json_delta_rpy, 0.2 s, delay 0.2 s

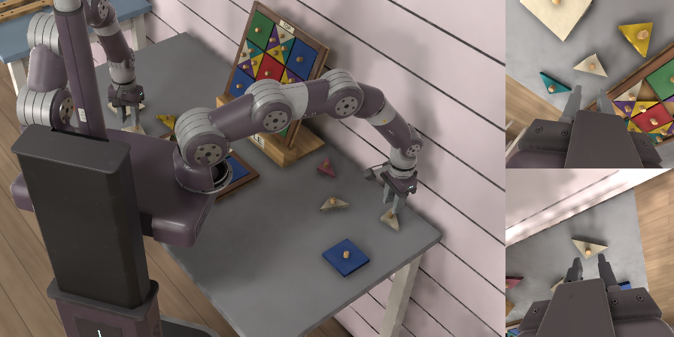R 333 -623 70, 0 0 -100, -75 -66 0, 32. L 445 191 79, -1 1 -100, -2 -100 0, 32. Base. Camera -965 -590 1389, 69 19 -69, 28 -96 1

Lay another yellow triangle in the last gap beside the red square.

{"left": {"position": {"x": 34.7, "y": -28.0, "z": -1.3}, "rotation": {"roll": 0.1, "pitch": -0.3, "yaw": -3.9}}}
